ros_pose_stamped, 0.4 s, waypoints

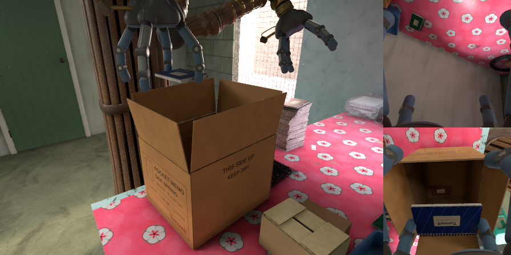R 552 -137 444, 0 -2 -100, -75 66 -1, 173, tips 0 -97 180, 86 0 180, 4 96 179, -97 -4 179. L 556 445 435, 53 16 -83, -83 28 -48, 195, tips 0 110 179, 110 0 179, 0 -110 179, -110 0 179. Camera 1082 -361 545, -80 46 -39, 52 86 -4
right_pose: {position: {x: 0.5516, y: -0.1374, z: 0.4442}, orientation: {x: 0.413, y: -0.911, z: 0.010, w: 0.005}}
right_gripper: {position: 0.1734}
right_thumb: {thumb_x: 0.0000, thumb_y: -0.0970, thumb_z: 0.1800}
right_index: {index_x: 0.0858, index_y: 0.0000, index_z: 0.1800}
right_middle: {middle_x: 0.0040, middle_y: 0.0960, middle_z: 0.1790}
right_ring: {ring_x: -0.0969, ring_y: -0.0037, ring_z: 0.1790}
left_pose: {position: {x: 0.5564, y: 0.4455, z: 0.4354}, orientation: {x: -0.591, y: 0.753, z: -0.108, w: 0.269}}
left_gripper: {position: 0.1954}
left_thumb: {thumb_x: 0.0000, thumb_y: 0.1097, thumb_z: 0.1788}
left_index: {index_x: 0.1098, index_y: 0.0000, index_z: 0.1788}
left_middle: {middle_x: 0.0000, middle_y: -0.1098, middle_z: 0.1788}
left_ring: {ring_x: -0.1098, ring_y: 0.0000, ring_z: 0.1788}

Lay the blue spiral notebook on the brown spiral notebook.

right_pose: {position: {x: 0.5588, y: 0.0053, z: 0.4252}, orientation: {x: 0.424, y: -0.906, z: 0.007, w: 0.003}}
right_gripper: {position: 0.1581}
right_index: {index_x: 0.0855, index_y: 0.0000, index_z: 0.1800}
right_middle: {middle_x: -0.0005, middle_y: 0.0898, middle_z: 0.1808}
right_ring: {ring_x: -0.0907, ring_y: 0.0000, ring_z: 0.1805}
left_pose: {position: {x: 0.5564, y: 0.4465, z: 0.4351}, orientation: {x: -0.591, y: 0.753, z: -0.109, w: 0.269}}
